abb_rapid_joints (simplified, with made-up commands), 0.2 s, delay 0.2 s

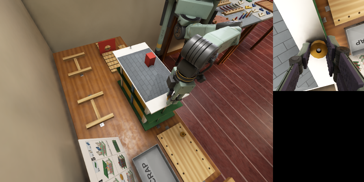R joints -31 121 92 63 60 102 -147, 809 -50 304, 0 0 -100, 93 37 0, 27. Torso joints 610. Base. Camera 1119 -164 771, -54 -7 -84, -23 97 7
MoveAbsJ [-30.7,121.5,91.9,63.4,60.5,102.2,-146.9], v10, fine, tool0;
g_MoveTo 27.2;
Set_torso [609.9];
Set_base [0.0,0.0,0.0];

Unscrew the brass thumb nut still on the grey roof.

MoveAbsJ [-30.8,118.1,86.2,63.7,65.8,104.9,-97.4], v150, fine, tool0;
g_MoveTo 37.5;
Set_base [0.2,0.1,0.0];
